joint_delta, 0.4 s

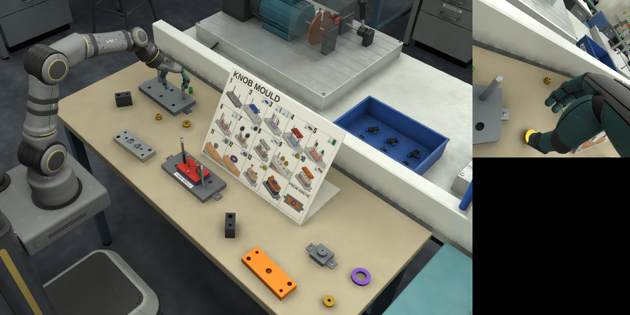R joints -15 15 -5 96 -35 50 69, 543 11 136, 0 0 -100, 76 -65 0, 41, tips 12 13 104, 18 66 105, 3 66 105. Torso joints 487. Base. Camera -242 -1083 1151, 49 50 -71, 72 -70 0

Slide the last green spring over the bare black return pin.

R479734517233512545517501t500500500i500500500m500500500 B500500500
